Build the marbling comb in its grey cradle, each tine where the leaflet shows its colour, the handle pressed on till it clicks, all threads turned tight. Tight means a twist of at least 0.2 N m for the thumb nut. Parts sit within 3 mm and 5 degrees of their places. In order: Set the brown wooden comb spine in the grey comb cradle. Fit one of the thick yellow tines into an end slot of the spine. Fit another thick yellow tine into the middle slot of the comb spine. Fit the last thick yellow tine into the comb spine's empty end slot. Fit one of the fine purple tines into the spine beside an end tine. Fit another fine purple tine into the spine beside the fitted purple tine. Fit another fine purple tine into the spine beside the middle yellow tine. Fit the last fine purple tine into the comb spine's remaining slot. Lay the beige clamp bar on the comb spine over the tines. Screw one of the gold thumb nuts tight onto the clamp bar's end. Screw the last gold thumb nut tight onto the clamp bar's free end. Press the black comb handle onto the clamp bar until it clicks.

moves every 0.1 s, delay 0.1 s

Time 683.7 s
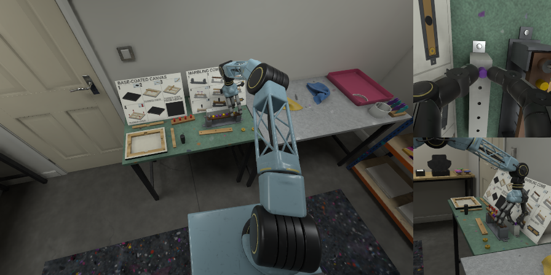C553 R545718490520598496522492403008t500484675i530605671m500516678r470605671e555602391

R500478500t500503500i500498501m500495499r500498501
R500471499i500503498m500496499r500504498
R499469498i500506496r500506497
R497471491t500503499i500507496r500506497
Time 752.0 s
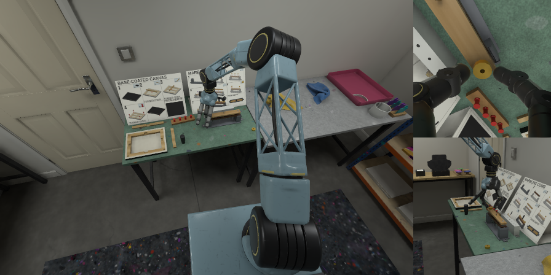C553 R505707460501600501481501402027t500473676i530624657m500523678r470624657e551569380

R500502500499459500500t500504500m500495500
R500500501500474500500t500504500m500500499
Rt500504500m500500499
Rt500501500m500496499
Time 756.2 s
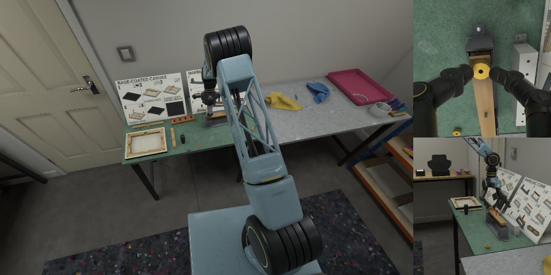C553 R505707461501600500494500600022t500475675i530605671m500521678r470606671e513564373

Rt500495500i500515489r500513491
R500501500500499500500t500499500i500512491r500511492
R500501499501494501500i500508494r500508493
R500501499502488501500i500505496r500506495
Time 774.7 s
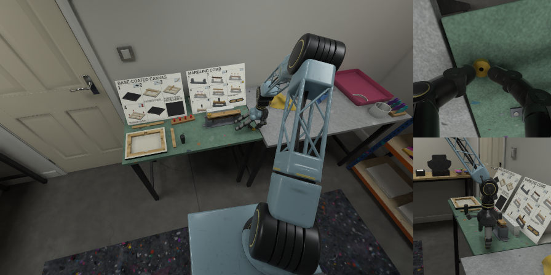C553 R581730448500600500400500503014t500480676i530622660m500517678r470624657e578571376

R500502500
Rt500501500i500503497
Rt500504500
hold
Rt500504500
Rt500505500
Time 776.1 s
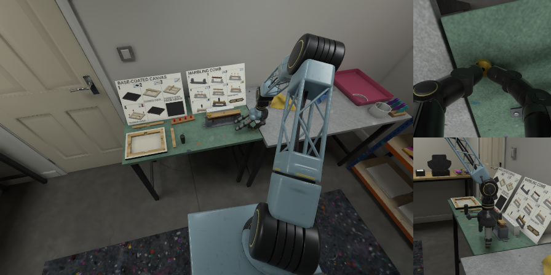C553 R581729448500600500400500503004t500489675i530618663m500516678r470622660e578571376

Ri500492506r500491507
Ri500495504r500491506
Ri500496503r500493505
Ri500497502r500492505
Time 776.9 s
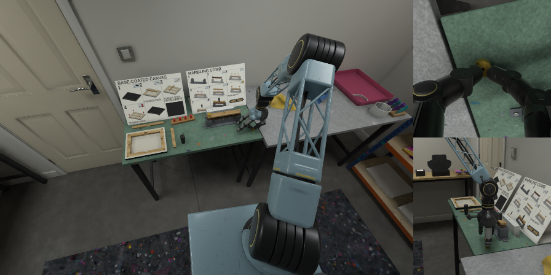C553 R581729448500600500400500503004t500489675i530608670m500516678r470603673e578570376

R500486500
R500485500
R500488499
R500494499
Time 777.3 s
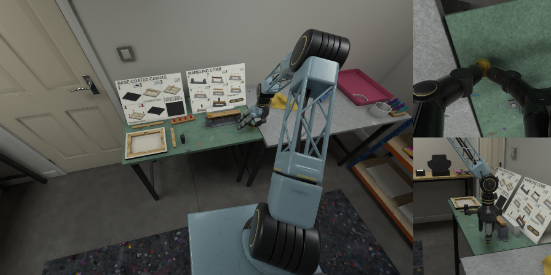C553 R581723448500600500400500503004t500489675i530606672m500516678r470601674e578566374

hold
hold
R497493503500492500500
R493485505500484500500
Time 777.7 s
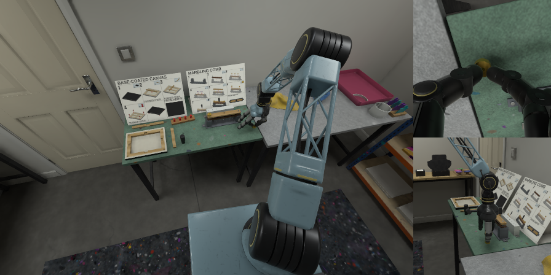C553 R580721448500600500400500498004t500489675i530606672m500516678r470601674e578565373

R489477508500476500500
R487473509500471500500
R485470511500468500500
R485469511500467500500
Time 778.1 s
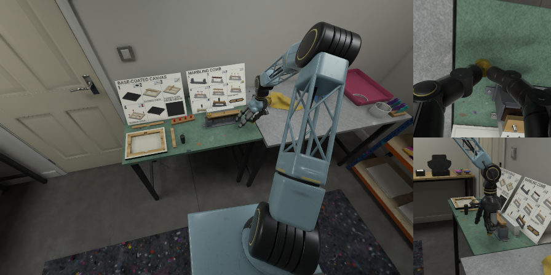C553 R574708452500600500412500453004t500489675i530606672m500516678r470601674e580561370

R484470512500467500500
R483473512499467500500
R480480514499467500500
R477487517500468500500
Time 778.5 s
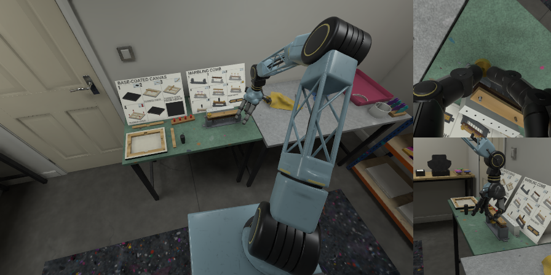C553 R568698457501600500440500420004t500489675i530606672m500516678r470601674e582559368

R473495519500468500500
R471500520500467500500
R472504519500468500500
R475508517500470501500
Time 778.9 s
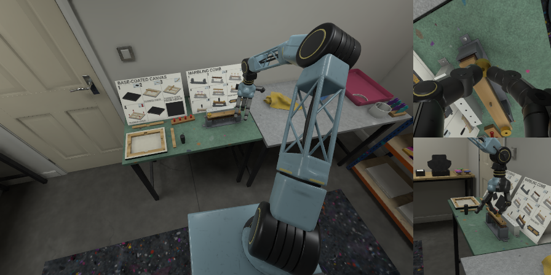C553 R555697466501600499489499401004t500489675i530606672m500516678r470601674e581566372

R482510513500477501500
R488510509501484500500
R494506505501491500500
hold
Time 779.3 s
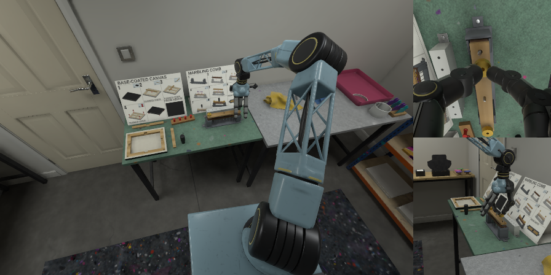C553 R550700470501600500511499401004t500489675i530606672m500516678r470601674e580572376

hold
hold
R502502500
R504503501
R507505502
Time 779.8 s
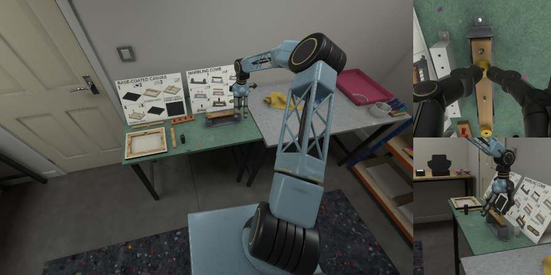C553 R551701470501600500510500401004t500489675i530606672m500516678r470601674e581572376

R508505502501500501500
R507504502
R505503501
hold
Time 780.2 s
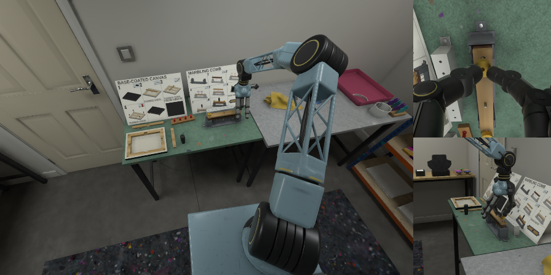C553 R553702471500600501510501401004t500489675i530606672m500516678r470601674e582573376

R501501500
hold
hold
R500502500
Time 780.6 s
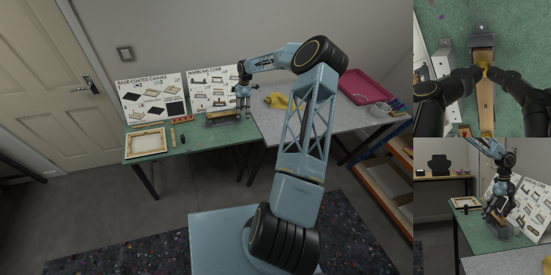C553 R554702471500600501510501401004t500489675i530606672m500516678r470601674e583573376

R500503500499500499500
R500505500
R499506500
R500506499
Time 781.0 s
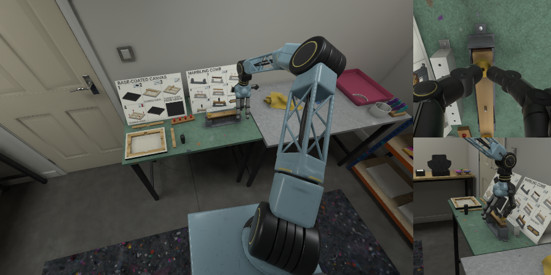C553 R554704471501600500510500401004t500489675i530606672m500516678r470601674e582575377

R500505499
R500505500
R500504500
hold
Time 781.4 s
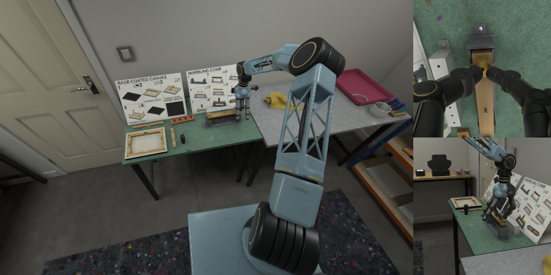C553 R554705471501600500510500401003t500489675i530606672m500515678r470601674e582575377

hold
R500504500500518500500
R500504500500536500500
R500503500500544500500
R500503500500545500500
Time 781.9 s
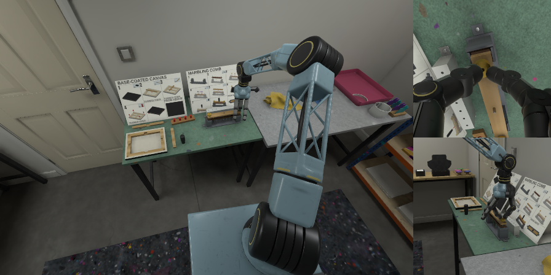C553 R554705471500600500477500403003t500489675i530606672m500515678r470601674e578573378

R500503500500545500500
R500503499500545500500
R500503500500545499500
R500503500500545499500
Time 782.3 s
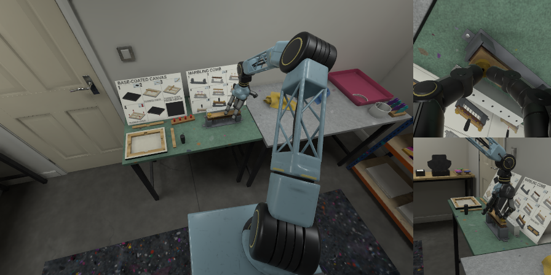C553 R554705471500600500422500437003t500489675i530606672m500516678r470601674e570570378

R499503500500544500500
R500503499500544500500
R500503500500545500500
R500503500500545499500
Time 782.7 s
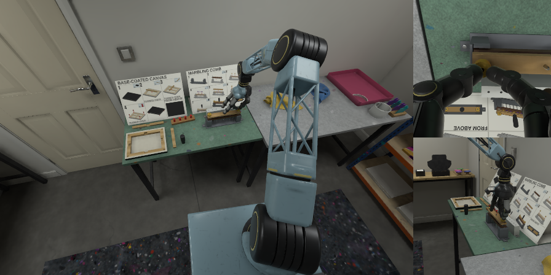C553 R554705471500600500400500505003t500489675i530606672m500515678r470601674e563568378

R500503500500545500500
R500503500500544500500
R500503499500544500500
R500503499500545499500
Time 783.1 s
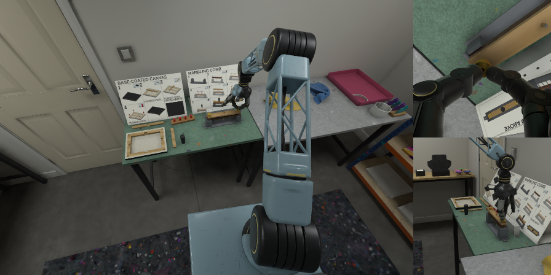C553 R554705471500600500419500558003t500489675i530606672m500515678r470601674e554567379

R500504500500545500500
R500504500500544500500
R500504500500544500500e476501501
R500504500500545499500
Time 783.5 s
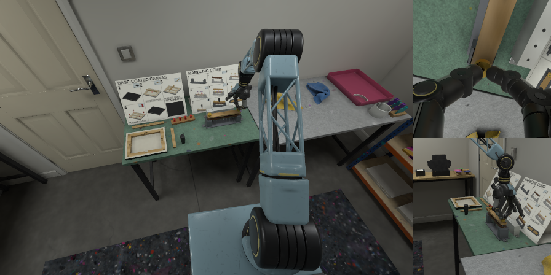C553 R554705471500600500471500596003t500489675i530606672m500515678r470601674e546567379

R500504499500545499500
R500504499500545500500
R500504499500545500500
R500504500500544500500
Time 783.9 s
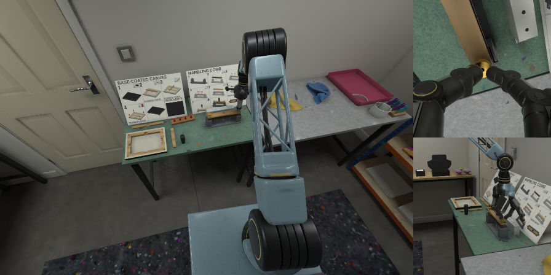C553 R554705471500600500535500594003t500489675i530606672m500515678r470601674e537568379

R500504500499544500500
R500504499499545500500
R500504499500545499500
R500504499500545499500
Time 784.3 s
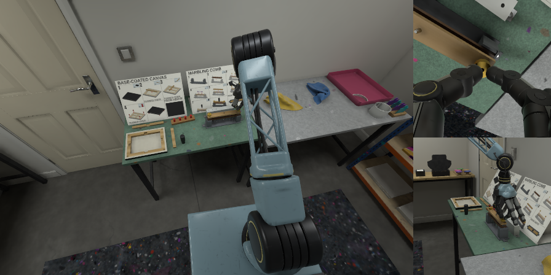C553 R554705471500600500589500546003t500489675i530606672m500515678r470601674e530570379

R500504499500545500500
R500504499500545500500
R500504499500544499500
R500504499499544499500
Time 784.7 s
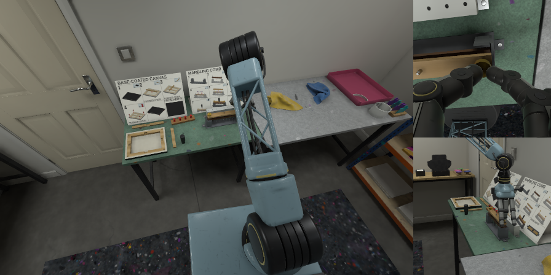C553 R554705471500600500599500490003t500489675i530606672m500515678r470601674e522572380

R500504499499545500500
R500504499500545500500
R500504499500544500500
R499504499500544500500
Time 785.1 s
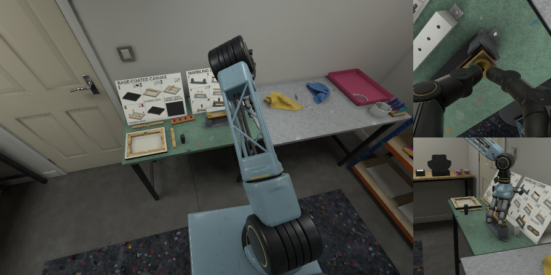C553 R554705471500600500573500432003t500489675i530606672m500515678r470601674e516576380

R500504500499545499500e480513500
R499504500499542499500e481513500
R499504500500526500500e489508500
R500504499500510500500e496503500
